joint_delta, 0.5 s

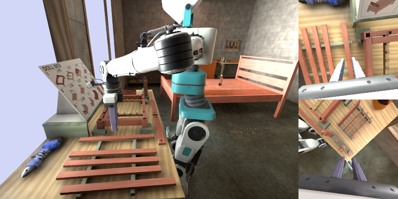R joints -26 125 22 105 -61 75 -28, 419 -380 254, 0 0 -100, 80 -60 0, 30. L joints 83 81 -97 116 -97 78 -127, 365 394 85, 0 0 -100, 30 -95 0, 31. Torso joints 396. Base. Camera 99 896 425, 19 -91 -36, -98 -21 1

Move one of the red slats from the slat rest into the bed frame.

L438477471472449414513500 B500500500
